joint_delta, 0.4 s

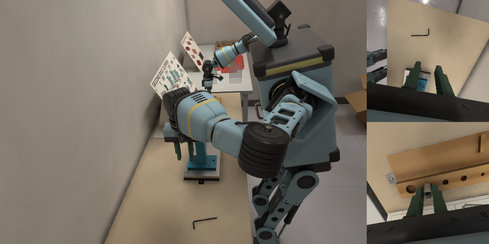R joints 94 83 -110 84 -87 61 0, 360 -602 48, 0 1 -100, -1 100 1, 18. L joints 133 70 -112 122 -77 92 -40, 366 342 291, 0 0 -100, 100 0 0, 30. Torso joints 499. Base. Camera 208 1034 851, 18 -84 -52, -98 -15 -11

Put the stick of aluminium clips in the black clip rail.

R504504504504498508501482 B500500500
